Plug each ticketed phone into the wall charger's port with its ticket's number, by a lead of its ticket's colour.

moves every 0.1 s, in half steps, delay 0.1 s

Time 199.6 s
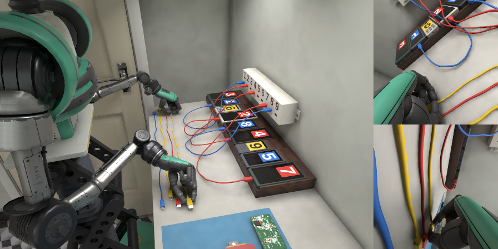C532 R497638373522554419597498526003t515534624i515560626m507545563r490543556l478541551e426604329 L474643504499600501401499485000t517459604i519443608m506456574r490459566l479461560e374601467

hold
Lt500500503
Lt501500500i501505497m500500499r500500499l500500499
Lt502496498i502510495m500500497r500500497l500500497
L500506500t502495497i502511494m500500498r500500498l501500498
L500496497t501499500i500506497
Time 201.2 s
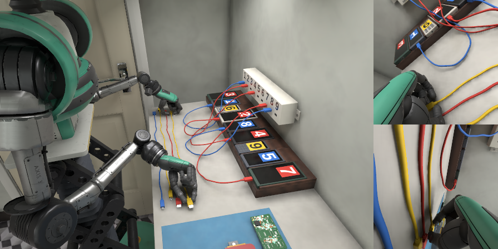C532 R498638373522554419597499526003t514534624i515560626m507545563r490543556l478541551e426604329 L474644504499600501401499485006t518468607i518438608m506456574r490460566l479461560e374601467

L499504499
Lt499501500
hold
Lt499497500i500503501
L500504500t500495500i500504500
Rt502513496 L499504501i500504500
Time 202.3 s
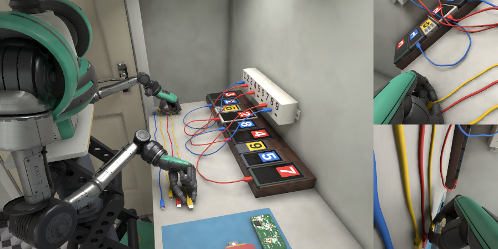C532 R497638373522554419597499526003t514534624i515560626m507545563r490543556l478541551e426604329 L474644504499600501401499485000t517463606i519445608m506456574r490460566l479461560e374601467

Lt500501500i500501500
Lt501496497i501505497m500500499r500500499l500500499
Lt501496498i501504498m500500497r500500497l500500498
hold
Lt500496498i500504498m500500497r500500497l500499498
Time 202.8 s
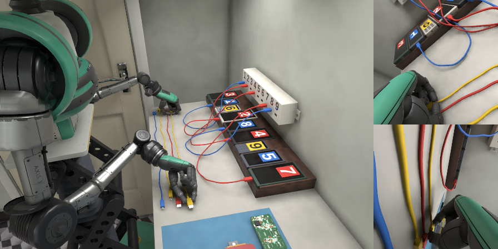C532 R498638373522554419597499526003t514534624i515560626m507545563r490543556l478541551e426604329 L474644504499600501401499485000t518463606i519447607m506456572r490460564l479461558e374601467

Lt500495498i500505498l500499498
R500488500500498500500 L500492500500502500500i501505498m500500498r500499498
R500468503500494500500 L501472499500506500500t500494497i501506497m500500498l500500498e503500506
R503448511500484500500t503513496 L508446494500514500500t501493497i502507496m500500498r500499498
R508434518500472500500 L515426487500526500500i502508496m500500498l501499498
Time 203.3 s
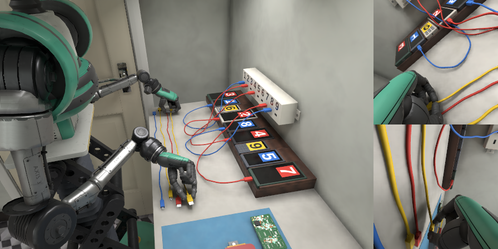C532 R498634373525554420596499529003t514534624i515560626m507545563r490543556l478541551e426604328 L474641504499600501401499488000t517462606i519447608m506456569r490459561l478460555e374601468

R515436531500464500500 L525416476499532499500t501495498i501506497
R523444546499462501500 L533414465496532496500t500497499i498504498l501500500
R531454558499464501500 L544416456494530495500m500500501r500501501l500501501
R537462566500464500500t502515495i503485495 L553420451494530495500
R538464568500462500500t502518494i503482494e546500510 L562440451500534494500
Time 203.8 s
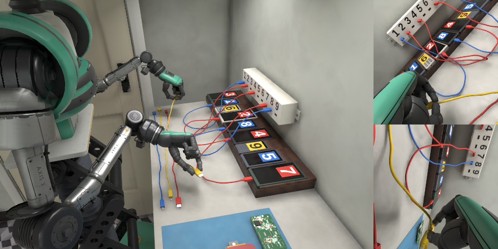C532 R504619385549554432581499558003t515534624i516560626m507545563r490543556l478541551e431603325 L483619495502600499401502515000t517462606i519447608m507456568r491459560l479460555e382600480

R539464566500462500500t502520493i503480492 L568470453504536496500t501496498m500500502r499500501l500500501e572498528
R541466568500462500500t503522491i504477490 L569498458508536497500e569496520
R540468569503462500500t503525490i505475489 L568518465513536495500e564494516
R540470569503462500500t503526489i505475489 L564530475514536497500
R541470568501462501500 L557538482510536498500
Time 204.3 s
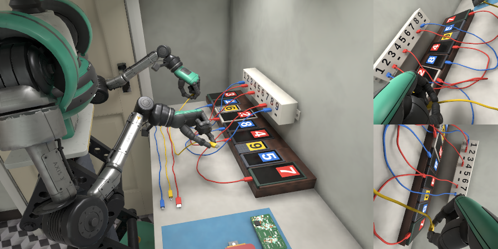C532 R516609404570554452557499582002t515535624i516559626m507545563r490543556l478541551e443602329 L501615484505600504412502547000t517462606i519447608m507457570r490459561l478460556e400599487

R541470568500462500500 L546538491504538501500
R541472568500460500500 L535538497499538501500
R542474566501460501500 L526536505496538502500
R542474566501462501500 L519534509493536505500
R544476568501462501500 L512532514490536507500
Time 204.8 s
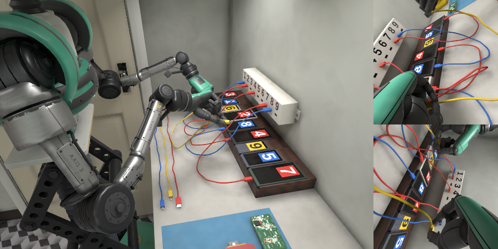C532 R527602423582553479525500597002t515535624i516560626m507545563r490543556l478541551e457599333 L511625483505600504433500574000t517462606i519447608m507457570r490459561l478460556e414596491

R544476568501462501500 L506532517488536508500
R549480567501462501500 L502530518486534509500
R556484566501464501500 L501528520486534509500
R562494557501470501500 L499526518489532509500
R564506546501476501500 L499522516492526506500
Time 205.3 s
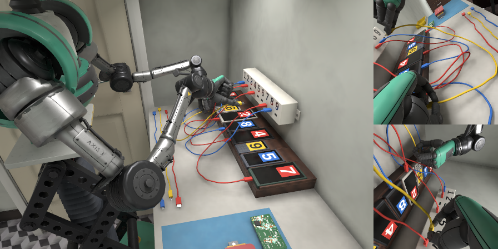C532 R540596442584553507492500600002t515535624i516560626m507545563r490543556l478541551e473591338 L512633487496600491460506591000t517462606i519447608m507457570r490459562l478460556e427590493

R561516532503486500500 L499512510494516503500
R554520518501494499500 L499504504497506503500
R537516507500498500500 Lm500500499
R517508502 Lr500500499l501500499
Rt502522492i504478491 Lm500500498
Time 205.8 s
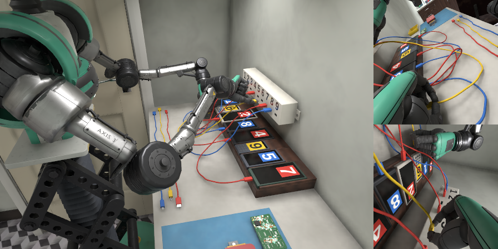C532 R554599449584553515483500599002t515535624i516560626m507545563r490543556l478541551e481584344 L512636489492599488469509595000t517462606i519447608m507457569r490459561l478460556e433586493

Rt502514496i503485495m500500499l500501499
Rt501512496i502488496 L500500500
Rt501511497i501490497
Rt501510497i501491497
Rt501509497m500500501l500500501
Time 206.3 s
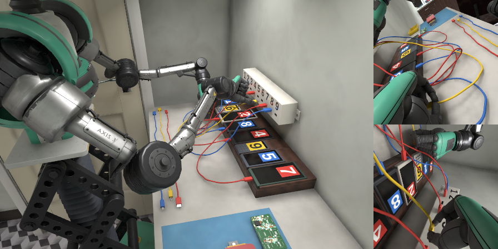C532 R554600449583553515483499599003t515534625i515560626m507545562r490543556l478542550e482584344 L512636489492599488469509595000t517462606i519447608m507457568r490459561l479460555e433586493

Ri501491497l501499501
Rt501508498i501492498m500500502r500499501
Rl501499501
Rr500499501
Rt501507498m500500501r500500501l500500501
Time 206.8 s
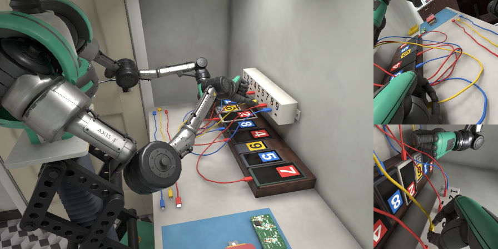C532 R554600449583553515483500599004t515534624i515561626m507545564r490542557l478541552e482584344 L512636489492599488469509595000t517462606i519447608m507457568r490459561l479460555e433586493

hold
R503500500501498501500m500499501r500500501 L503496500497500500500
R509500502503494506500i501492498l501500501 L507492501494498500500
R513498504505492507500m500500501 L510490501492498500500
R514498502505492507500 L510492501490498502500
R510498501503494506500 L506494503
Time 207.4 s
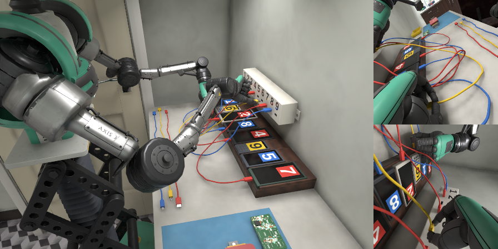C532 R555600449581556519479497598003t515534624i515561626m507544565r490542558l479541553e483582343 L513634488491598483468513594000t517462606i519447608m507457568r490459561l479460555e435585493

R506494500 L503498506
R503494497 L500506503
R501496493 L503512497
R501500493 L503510494
R503504497 L504502493
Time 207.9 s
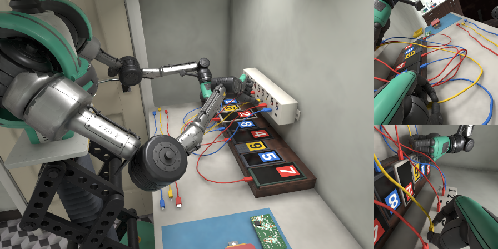C532 R557599449579557522477495597004t515534624i515561626m507544565r490542558l479541553e485580343 L514636489491598482467514593000t517462606i519447608m507457568r490459561l479460555e437583493

R501504501 L501494496
R499500507 L500486503
R500498508 L499488507
R500496506 L500496508
R503496500 L502504504499500501500
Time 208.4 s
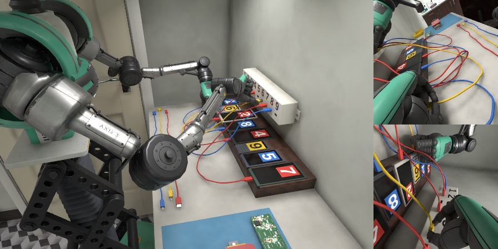C532 R557599450579557521477495597004t516534624i515561626m507544565r490542558l479541553e485580343 L514634489491598482467514593000t517462606i519447608m507457568r490459561l479460555e437583493

R504498498500498500500 L503512497
R506500497 L502510491
R507502498500496500500t499508498 L504504493
R507502498t499509498i501490497 L506498500
R510502498500496500500t500510497i502489496m500500499r500500499l500500499 L509496505
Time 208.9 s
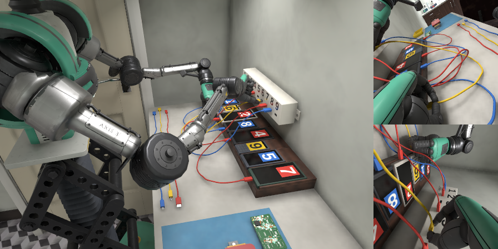C532 R557599449579557523475495597003t516534624i515560626m507544565r490542558l479541553e486579343 L515636488490598481467515593000t518462606i519448608m507457568r490459561l479460555e439583492

Rt500511497i502488496m500500498r499500498 L510494507r500499499l500499499
Rt500513496i502487496l500501498 Ll500499500
Rt500514495i502486495r500501499 Lm500500501
Rm500501499r500501499 Lr500500501
Rt500513496 Ll501501501
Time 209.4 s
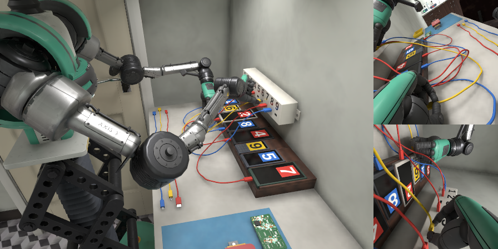C532 R558599449579557525473495596003t516534624i515560626m507544564r490543556l478542551e486578342 L515635489490598481468515593000t518462606i519447608m507457568r490458560l478459555e440582492

Rt501521492i504479491 Lm500500501
Rt502526490i505475489 Lr500501501
R508502500t502526489
R510504498500498500500
R511504500i505475489
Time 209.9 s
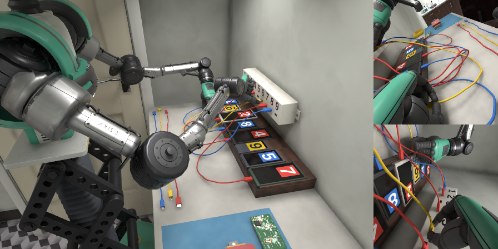C532 R558599449579557525473495596003t515535624i516559625m507545563r490543556l478542551e487578342 L515635489490598481468515593000t518462606i519447608m507457569r490459562l479460556e440582492

R513504501
R514504502
R516504501500500500500
R517504499
R517506499
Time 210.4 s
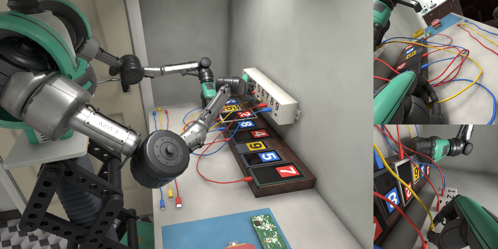C532 R558599449578557526472495596003t516535624i516559625m507545563r490543556l478542551e487577342 L515635489490598481468515593000t518462606i519447608m507457569r490459562l479460556e440582492

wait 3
Rt501525490
Rt502532485i507468484
Rt502535483i507466482
hold
R518506501
R521506501
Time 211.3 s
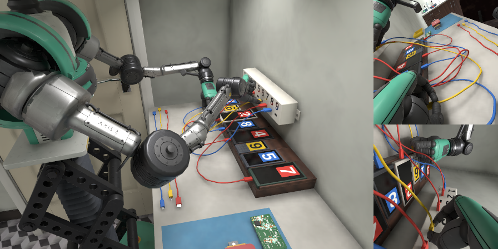C532 R559599449578557526472495596002t516535624i516559625m507545563r490543556l478542551e487577342 L515635489490598481468515593000t518462606i519447608m507457569r490459562l479460556e440582492

R523504502
R524504500
R527506500
R526508502
R525506499i507465481
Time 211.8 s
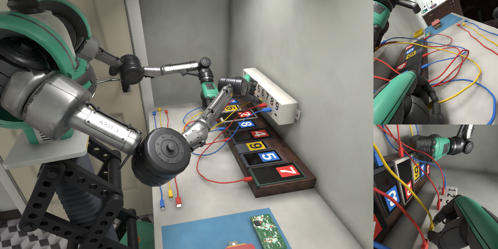C532 R560599449578557526472495596002t516535624i516559626m507545563r490543556l478542551e488577343 L515635489490598481468515593000t518462606i519447608m507457569r490459562l479460556e440582492

R525506499t503534483
R525506499
R523506499
R517504499
R514504499
R514504499
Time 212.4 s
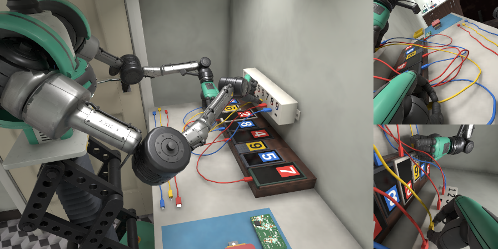C532 R560599450578557526472495596002t517536624i516560626m507545563r490543556l478542551e488576343 L515635489491598481468515593000t518462606i519447608m507457569r490459562l479460556e440582492

hold
hold
hold
L501500501
L493500499
L487502499
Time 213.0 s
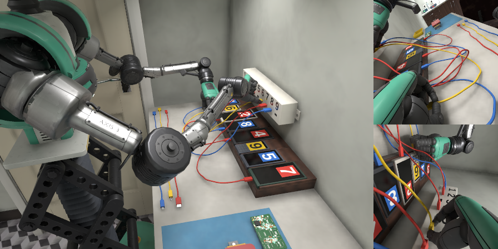C532 R560599450578557526472495596002t517536624i516560626m507545563r490543556l478542551e488577343 L515635489491598481468515593000t518462606i519447608m507457569r490459562l479460556e439582492

L486502498
L491500498
L499502499m500499499r500499499l500499499
hold
hold
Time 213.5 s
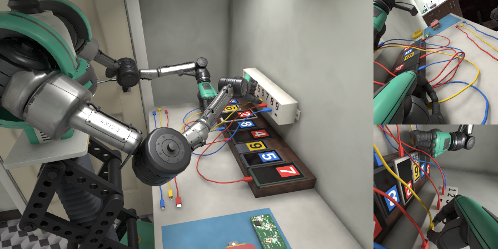C532 R560599450578557526472495596002t517536624i516560626m507545563r490543556l478542551e488577343 L512634488491598481467515593000t518462606i519447608m507457569r490459562l479460556e435585493

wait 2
L506502503
L507504501
hold
L504502501
hold
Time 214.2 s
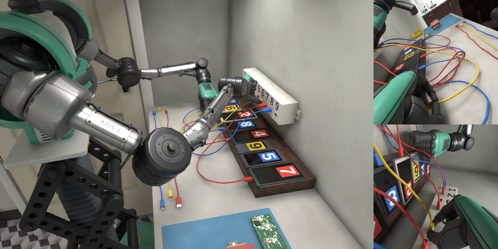C532 R560599450578557526472495596002t517536624i516560626m507545563r490543556l478542551e488577343 L512635488491598481467515593000t518462606i519447608m507456568r490458561l478460555e436584493

hold
L509496502499502499500
L513492504497506500500
L510494507
L507502507
L504514501
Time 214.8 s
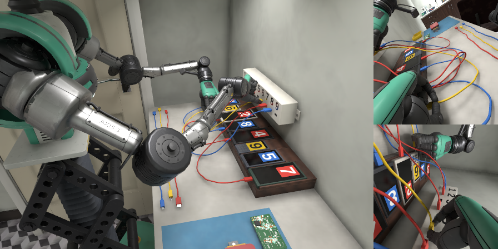C532 R560599450578557526472495596002t517536624i516560626m507545563r490543556l478542551e488577343 L513634489490598480470516594000t518462606i519447608m507456568r490458561l478460555e439582493

L505520494
L505514491
L507502493
L506490500
L503484508
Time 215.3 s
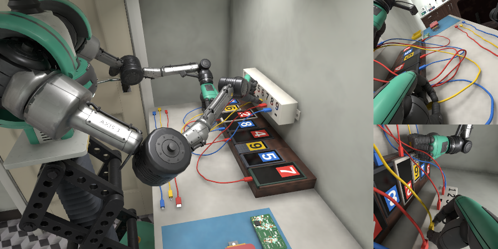C532 R560599450578557526472495596002t517536624i516560626m507545563r490543556l478542551e488577343 L514636488490598480470516594000t518462606i519447608m507456568r490458561l478460555e440582492

L502488513
L503500508
L506514500
L507520493
L505514491500500500500
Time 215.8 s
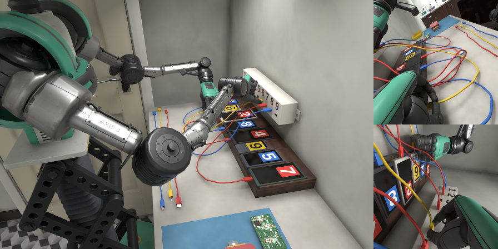C532 R560599450578557526472495596002t517536624i516560626m507545563r490543556l478542551e488577343 L514635489490598480470516594000t518462606i519447608m507456568r490458561l478460555e440581493

L505502494
L504490501
L503484508
L503490511
L503500508
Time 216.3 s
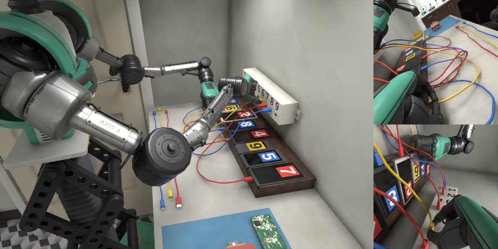C532 R560599450578557526472495596002t517536624i516560626m507545563r490543556l478542551e488577343 L515634489491598480470516594000t518462606i519447608m507456568r490458561l478460555e440582492

L504512501
L505520494
L507516490
L507504493
L510496501t500495498i501505497m500500498r500500498l500500499
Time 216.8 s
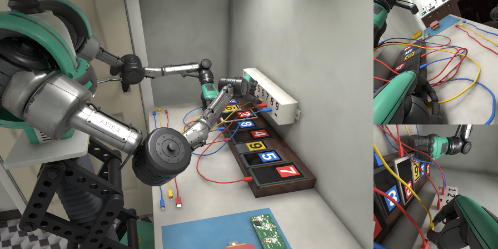C532 R560599450578557526472495596002t517536624i516560626m507545563r490543556l478542551e488577343 L515636488491598480470516594000t518462606i519447608m507456568r490458561l478460555e441581492

L510494507
L507496507t501493497i502507496m500500497r500499497l500499498
hold
Li501507496m500499498r500499498l500499498
hold
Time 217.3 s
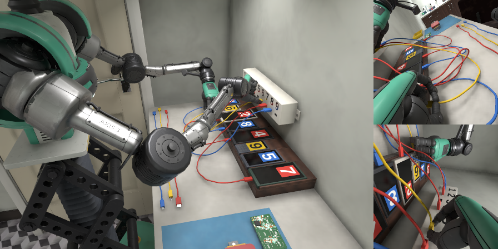C532 R560599450578557526472495596002t517536624i516560626m507545563r490543556l478542551e488577343 L516635489491598480470516594000t518462606i521448608m507456565r490458558l478459553e442580492

hold
L496502499
L489500498
L484500499
L486502498
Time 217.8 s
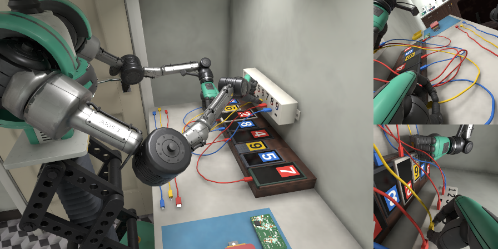C532 R560599450578557526472495596002t517536624i516560626m507545563r490543556l478542551e488577343 L514635488491598480470516594000t518462606i520448609m507455564r490457557l478458552e440582492

L493502499
hold
L503502500
hold
hold
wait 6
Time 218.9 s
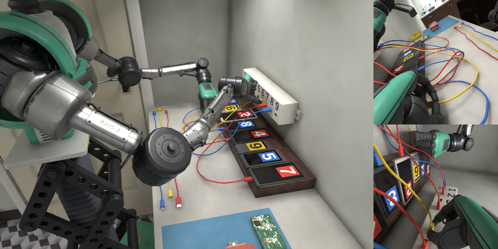C532 R560599450578557526472495596002t517536624i516560626m507545563r490543556l478542551e488577343 L512635488491598480470516594000t518462606i520448609m507455564r490457557l478458552e437584493

L507498501497498506500
L510496504496494510500
L513496504496494513500
L510498504498494511500
L509500505
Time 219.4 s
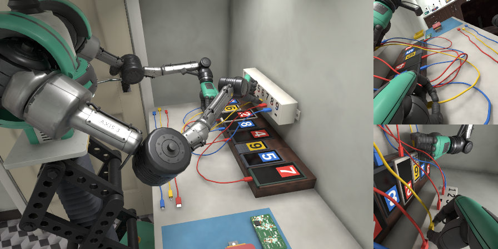C532 R560599450578557526472495596002t517536624i516560626m507545563r490543556l478542551e488577343 L513634488484596477466516592000t518462606i520448609m507455564r490457557l478458552e440581492

L506504508
L506514503
L505520494
L505514491
L505502494
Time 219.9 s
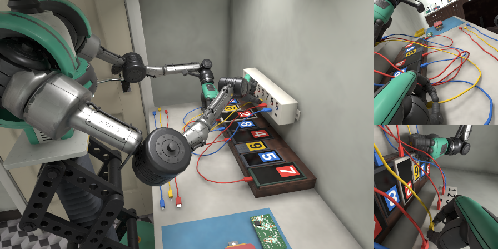C532 R560599450578557526472495596002t517536624i516560626m507545563r490543556l478542551e488577343 L514636488483596477464516592000t518462606i520448609m507455564r490457557l478458552e443580492

L504490501
L505484507
L503490511499500501500
L503500508
L504512501
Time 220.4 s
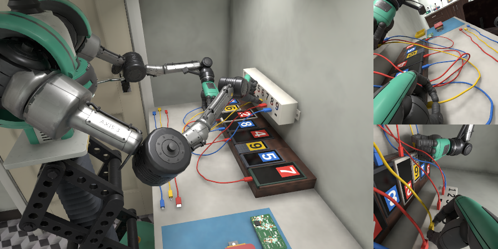C532 R560599450578557526472495596002t517536624i516560626m507545563r490543556l478542551e488577343 L514634489483596477464516592000t518462606i520448609m507455564r490457557l478458552e443579492

L507520493
L505514491
L507502493
L504490501
L503484508
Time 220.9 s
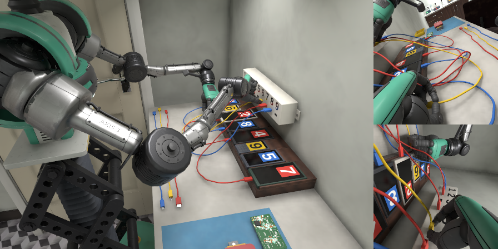C532 R560599450578557526472495596002t517536624i516560626m507545563r490543556l478542551e488577343 L515636488483596477464516592000t518462606i520448609m507455564r490457557l478458552e444579491

L503490511
L503500508t501492496i501508495m500500499r499499499l500500499
L504512501
L505520494i500509494
L507514490t501491495
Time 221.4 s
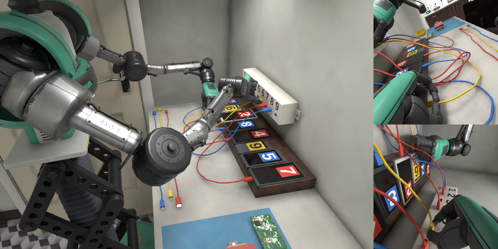C532 R560599450578557526472495596002t517536624i516560626m507545563r490543556l478542551e488577343 L515635489483596477464516592000t518462606i522448609m507455563r489457556l478458551e444578492

L508504494
L510496501t501493497i496505497
L510492507
L510494507t501492496i497506496
Lt502490495i501510493
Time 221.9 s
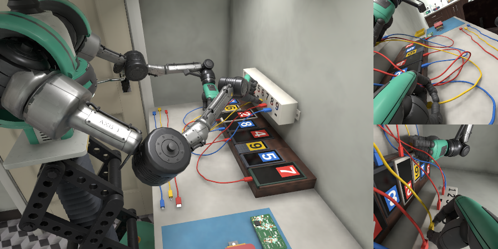C532 R560599450578557526472495596002t517536624i516560626m507545563r490543556l478542551e488577343 L515636488482596477464516592000t517461607i520449609m507455563r489457556l478458551e445578491

Lt502488493i502510492
Lt502486492i502511491
Lt503484491i503512491
Lt504483490i503512491
hold
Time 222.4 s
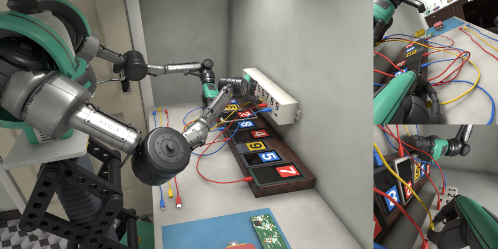C532 R560599450578557526472495596002t517536624i516560626m507545563r490543556l478542551e488577343 L515636489483596477465516592000t516461607i520451608m507455563r489457556l478458551e445578491

L507498501i503513490
L499498499
L491498498
L489502498t502493497i501503497m500501502r500501501l501500502
L492502500m500501503r501501503l501501503
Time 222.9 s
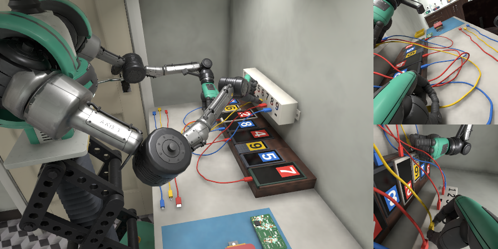C532 R560599450578557526472495596002t517536624i516560626m507545563r490543556l478542551e488577343 L513635488483596477464516592000t516460607i519451608m507455563r489457556l478458551e442580492

R515504498 Lt502492496i501504496m500501504r501501503
Lt503488493i502510493m500500502
Lt503487492i502511492m500500499r500500499l501500500
R504502501500500500500 Lt503487492l500499499
Lm500499498
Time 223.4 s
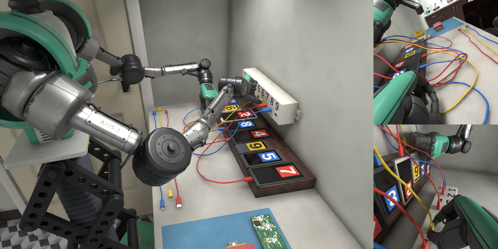C532 R560599450578557526472495596002t517536624i516560626m507545563r490543556l478542551e488577343 L512635488483596477464516592000t516459607i519449608m507456566r490458558l479459553e440581492

Lt503488492i502510493r499500499l500500499
R506502500
Lt503489492i503510493
Lt502492494i501506495m500500497r500499498l500499498
R501500501 Lt502497497i501502498
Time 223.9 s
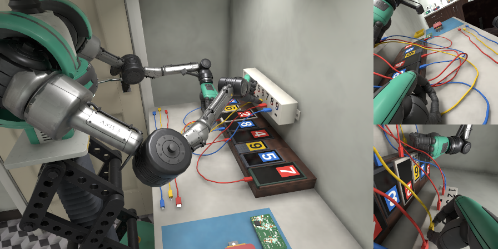C532 R560599450578557526472495596002t517536624i516559626m507545563r490543556l478542551e488577343 L512635488483596477464516592000t516459606i519450607m507455564r489458557l478459552e441581492

Lt502500499i501499500r500499498
Li501499500m500500502r500500501l501500501
Lt501500499m500501504r500501503l501501503
R500500500 Lm500501505
Lr500501503l501501502
